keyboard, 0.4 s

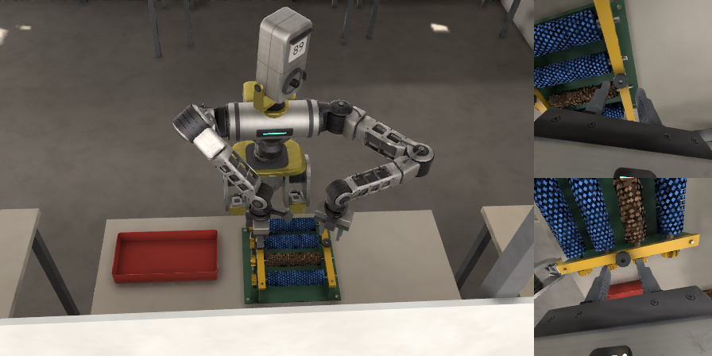R 22 1389 970, 0 100 0, 6 0 -100, 44. L 248 1382 983, 0 100 0, 92 0 -38, 44. Base. Camera 2346, 2 75 66, 100 -3 0

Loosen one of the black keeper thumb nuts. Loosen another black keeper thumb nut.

R> q2 L> a5 f6 e17
